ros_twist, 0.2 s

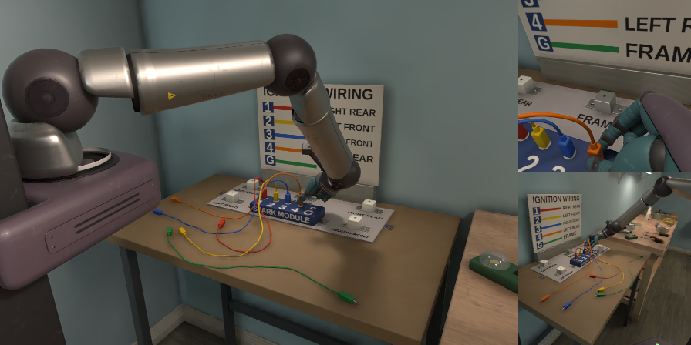R 672 -136 61, 6 67 -74, 100 -3 5, 1, tips 18 35 124, 17 56 126, 6 45 62, -10 43 56, -22 42 51. Base. Camera -294 -489 503, 84 43 -33, 44 -90 -5

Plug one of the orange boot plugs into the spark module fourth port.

twist: {linear: {x: -0.003, y: 0.002, z: -0.024}, angular: {x: -0.01, y: 0.01, z: 0.01}}
gripper: {position: 0.000}
thumb: {thumb_x: 0.000, thumb_y: 0.000, thumb_z: 0.000}
index: {index_x: 0.000, index_y: 0.000, index_z: 0.000}
middle: {middle_x: 0.000, middle_y: 0.000, middle_z: 0.000}
ring: {ring_x: 0.000, ring_y: 0.000, ring_z: 0.000}
little: {little_x: 0.000, little_y: 0.000, little_z: 0.000}
cmd_vel: {linear: {x: 0.000, y: 0.000}, angular: {z: 0.00}}
